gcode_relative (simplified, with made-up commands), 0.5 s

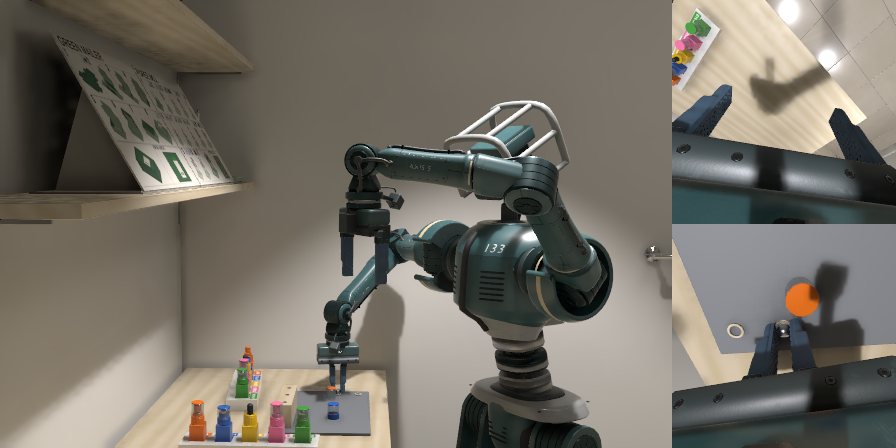R 219 -463 886, -1 -1 -100, 93 -37 0, 15. L 488 130 1289, 0 0 -100, 0 100 0, 110. Base. Camera 1217 1366 1485, -48 -88 -7, -88 48 0

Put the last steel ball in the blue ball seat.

T1 G91 G1 X19.5 Y-21.4 Z48.4 A0.0 B0.0 C-0.5 S11.7
